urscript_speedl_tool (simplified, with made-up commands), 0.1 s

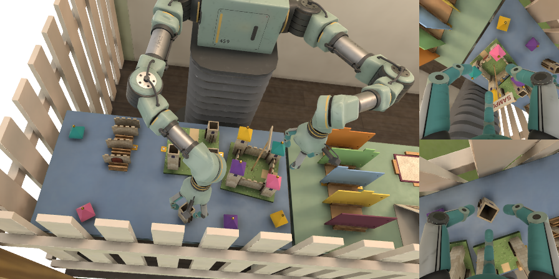R 45 1000 308, -17 97 -15, -65 1 76, 59, tips 0 -38 146, 33 18 146, -32 18 146. L 367 842 431, 0 100 0, -43 0 -90, 68, tips 0 42 147, 36 -21 147, -36 -21 147. Base. Camera 1129, 10 87 48, 99 -11 0

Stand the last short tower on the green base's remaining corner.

right: speedl(in_tool([0.000, 0.000, 0.000, 0.00, 0.00, 0.00]), a=5)
right: rq_move(149)
right: set_thumb([0.000, 0.000, 0.000])
right: set_index([0.000, 0.000, 0.000])
right: set_middle([0.000, 0.000, 0.000])
left: speedl(in_tool([0.000, 0.000, 0.000, 0.00, 0.00, 0.00]), a=5)
left: rq_move(131)
left: set_thumb([0.000, 0.000, 0.000])
left: set_index([0.000, 0.000, 0.000])
left: set_middle([0.000, 0.000, 0.000])
set_base([0.000, 0.000, 0.00])
